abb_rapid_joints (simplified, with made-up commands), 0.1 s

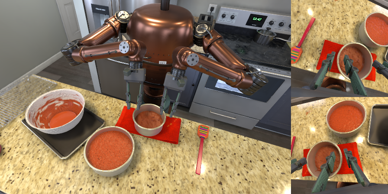R joints 72 38 -50 116 -123 99 72, 523 -10 132, 49 12 -87, 15 -99 -5, 34. L joints 60 56 -38 123 -116 100 69, 509 156 131, 43 -4 -90, 2 -100 5, 35. Torso joints 424. Camera 1029 175 712, -70 -18 -70, -28 96 4
T_ROB_R: MoveAbsJ [72.2,38.4,-49.8,115.7,-123.3,99.1,71.7], v10, fine, tool0;
T_ROB_R: g_MoveTo 34.3;
T_ROB_L: MoveAbsJ [60.1,56.0,-38.0,123.1,-115.6,100.2,68.8], v10, fine, tool0;
T_ROB_L: g_MoveTo 34.6;
Set_torso [423.7];

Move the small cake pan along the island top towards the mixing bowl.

T_ROB_R: MoveAbsJ [69.6,37.8,-52.3,114.8,-126.9,96.1,71.3], v200, fine, tool0;
T_ROB_L: MoveAbsJ [56.9,55.6,-40.2,122.6,-119.7,97.0,67.9], v200, fine, tool0;
